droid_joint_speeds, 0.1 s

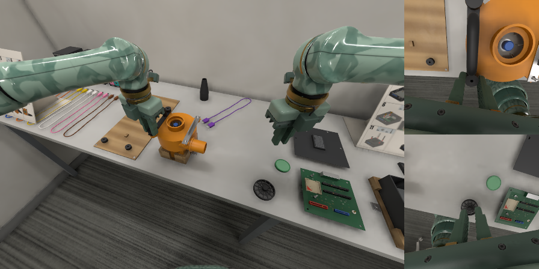R joints 122 49 -104 119 134 -104 91, 441 -210 981, 0 -2 -100, 17 -99 2, 14. L joints 104 37 -90 101 129 -112 70, 510 162 948, 0 0 -100, -50 -87 0, 22. Torso joints 258. Base. Head 0 48. Camera 179 0 1291, 67 0 -74, 0 -100 0

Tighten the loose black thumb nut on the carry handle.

[0.00, 0.01, 0.00, 0.00, 0.00, 0.00, -0.01, 0.87, -0.22, -0.04, 0.29, -0.01, 0.00, -0.30, -1.59, 0.88, 0.000, 0.000, 0.000, 0.00, 0.00, 0.00]
